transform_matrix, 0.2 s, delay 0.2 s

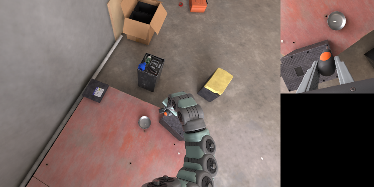R 390 -284 399, 1 0 -100, 96 28 0, 34. Base. Head -26 69. Camera 270 -24 1287, 33 -16 -93, -43 -90 0
matrix: -0.279 0.960 0.005 0.390 0.960 0.279 -0.003 -0.284 -0.005 0.004 -1.000 0.399; gripper: 0.034
base: 0.000 0.000 0.000
head: -0.449 1.198

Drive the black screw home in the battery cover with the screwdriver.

matrix: -0.675 0.737 0.005 0.392 0.737 0.675 0.000 -0.283 -0.003 0.003 -1.000 0.399; gripper: 0.025
